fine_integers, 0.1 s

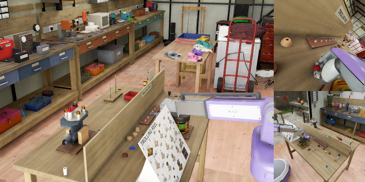R 681 -380 15, 0 0 -100, 50 -86 0, 13, tips 15 34 121, 24 62 123, 6 61 123, -8 29 71, -16 30 62. Base. Camera 216 1226 907, 33 -87 -36, -93 -36 0
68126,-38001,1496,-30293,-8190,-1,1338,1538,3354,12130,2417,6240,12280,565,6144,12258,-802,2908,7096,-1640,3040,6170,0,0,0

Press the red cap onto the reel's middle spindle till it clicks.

68117,-37949,2503,-30289,-8190,1,0,1748,5211,11368,2192,5057,11966,546,5141,11832,-804,2824,6744,-1590,3023,5875,-10,9,1
